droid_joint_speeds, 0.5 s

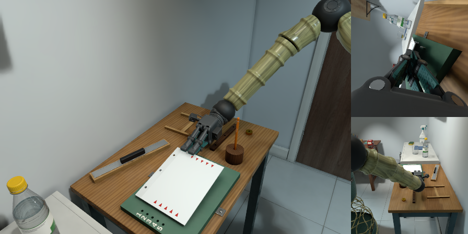R joints 123 21 36 106 66 -47 125, 702 130 841, -6 99 -14, 1 -14 -99, 1. Torso joints 397. Base. Camera 308 639 1375, 56 -63 -53, -76 -64 -4

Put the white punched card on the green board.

[-0.01, 0.00, 0.00, -0.01, 0.00, -0.01, 0.00, 1.00, 0.000, 0.000, 0.000, 0.000]
